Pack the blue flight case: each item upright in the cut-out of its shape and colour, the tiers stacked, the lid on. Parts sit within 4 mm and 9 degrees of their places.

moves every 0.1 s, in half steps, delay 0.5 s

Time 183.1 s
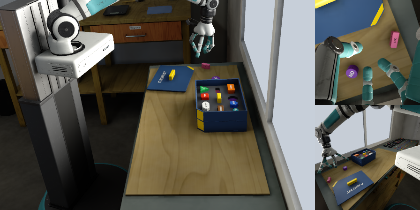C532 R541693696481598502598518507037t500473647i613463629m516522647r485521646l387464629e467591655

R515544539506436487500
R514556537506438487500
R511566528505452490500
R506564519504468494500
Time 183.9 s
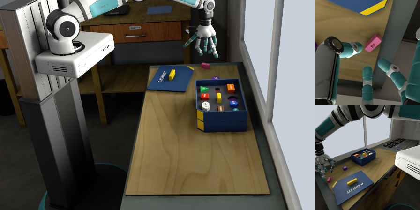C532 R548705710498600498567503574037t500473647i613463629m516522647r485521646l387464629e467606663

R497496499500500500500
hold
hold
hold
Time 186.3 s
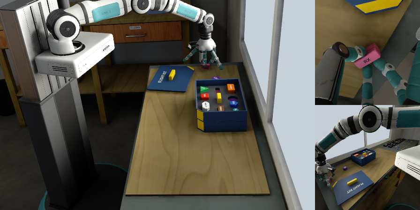C532 R549721711500600500558500581020t500483647i613463629m511515647r489516646l387464629e468616664

Rt500514492i494502505l507502506
R497488499i494502505m494488493l506502505
R497472497i494502505r505491495l506502505
R496452487500502500500i494502505m495488493l506502505
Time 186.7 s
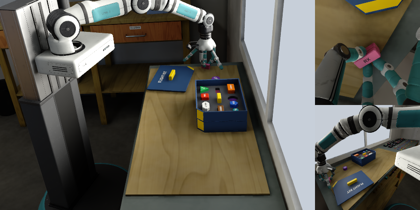C532 R549721711500600500558500581018t500484647i612464630m510514647r490514646l388464630e468616664

R496438470500508500500
R500432449500516500500
R500436430500522500500
R500444416500526500500
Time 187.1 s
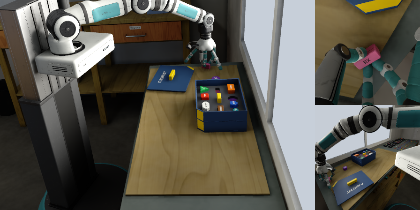C532 R549720711500600500558500581016t500485646i605466636m508514646r491514645l395466636e468614664

R500452410500526500500
R500460405498528501500
R502466403498530501500
R501470401500530500500t500514492m496488494r503491496
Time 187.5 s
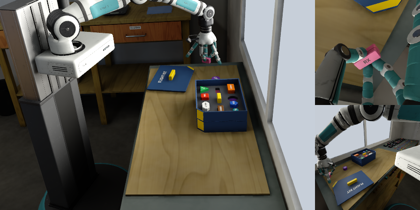C532 R549707704500600500565500576016t500485646i600468640m509513646r491514645l400468640e467598659

R501474401500530500500
R503478400500530500500
R503482400498532501500
R500484399498532501500
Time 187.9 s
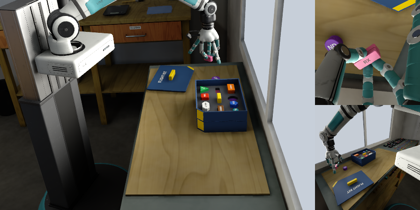C532 R550698684500600500579500561016t500485646i600468640m509513646r491514645l400468640e466584648

R500488399500530500500
R502490398500530500500
R502492398500532500500
R502494398500532500500m496487493r503490495
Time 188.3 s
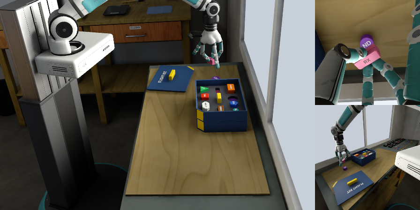C532 R551693662500600500591500541016t500485646i600468640m509513646r491514646l400468640e465577638

R500498399500530500500
R500516411498526501500
R500538435498520501500
R498548463500512500500
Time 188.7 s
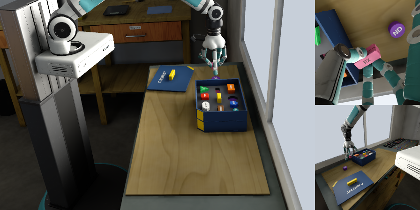C532 R551691640500600500598500519016t500485646i600468640m509513646r491514646l400468640e465574628

R498542482499506498500
R498526494
R497510499
Rm497487494r502490495
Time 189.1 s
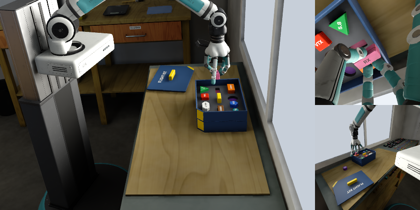C532 R552693620500600500600500498016t500485646i600468640m509513646r491514646l400468640e467576619

hold
hold
R494504500500504500500
R492508503502506499500
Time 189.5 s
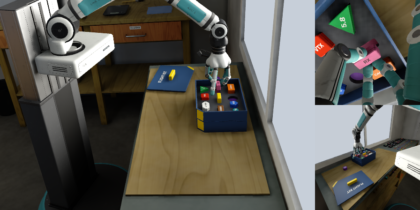C532 R552702617500600500600500493016t500485646i600468640m509513646r491514646l400468640e469579618

R492510503502504499500
R496508499
R497508499
R497508499
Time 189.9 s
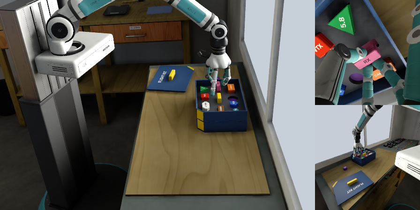C532 R552702617500600500600500493016t500485646i600468640m509513647r491514646l400468640e469579618

R497510499
R497510499m498486493
hold
hold
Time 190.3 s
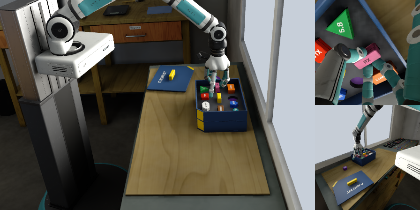C532 R552704617500600501600500491016t500485646i600468640m509513647r491514646l400468640e469580618

hold
Rt500507496m499493497r501495498
Rt500501500m499500500r500500501
Rt500499500m500501500r500501500
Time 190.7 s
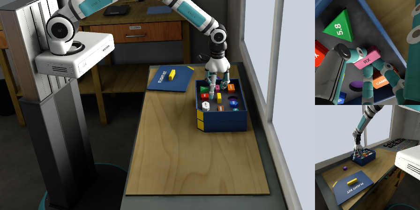C532 R552707617500600501600500491016t500485646i600468640m510513647r491514646l400468640e470582618

Rm501501500r499501500
Rt500500499
Rt500499499m502501499r499501499
Rt500497499m503503499r497503499
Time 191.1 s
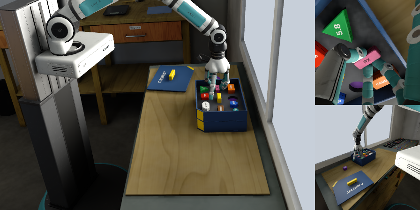C532 R552707617500600501600500491016t500484647i600468640m510513647r491514646l400468640e470582618

Rt500496500m503503500
Rt500497500i502499499r498502500l498499499
Ri506498495r499500501l493498495
Ri508497493l491497493
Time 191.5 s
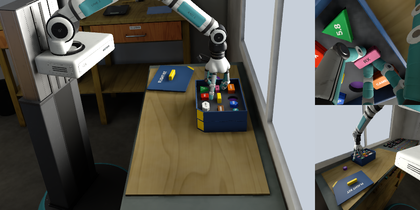C532 R552707617500600501600500491020t500482647i600468640m510515647r490515646l400468640e470582618

Ri507498494
Rr500500501l496499497
Ri506498495l496499496
Ri512496490l496499496
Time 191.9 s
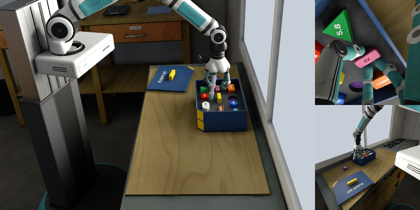C532 R552707617500600501600500491027t500478646i600468640m513517646r488518645l399467639e470582618

R497490499t500496500m502503500r497503500
R497472499t500493500i508497492m504506500r495506500l497499497
R499454509500494500500t500490500i504499496m506508500r494508500l498499498
R499444528500482500500t500489500i503499497m507510500r493510500
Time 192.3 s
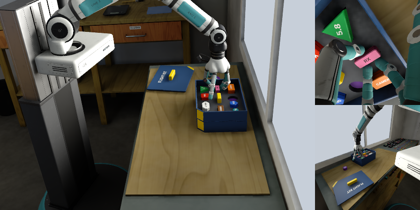C532 R552707617500600501600500491027t500478646i603467638m513517647r488517646l392465634e470582618

R501450554500466500500t500491500m506508500r494508500
R505468578500450500500
R506484595500440500500
R508494601500436500500i502499498
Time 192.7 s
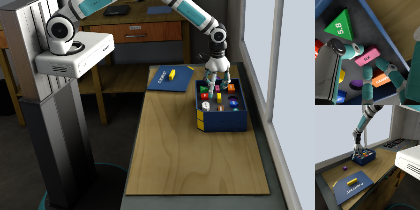C532 R552703617500600501600500491036t500474646i611464631m515521647r485521647l388464630e468579618

R505504599500436500500
R506514595500436500500
R505530591500440500500i500500499
R504548583500446500500i499500500
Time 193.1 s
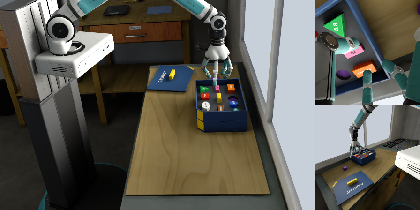C532 R553694631500600500598500521057t500463646i612464630m522529647r478529647l387463629e467576626

R503560566502458499500
R502564546502470499500i501500500
R500558525502482499500
R498546513499492498500
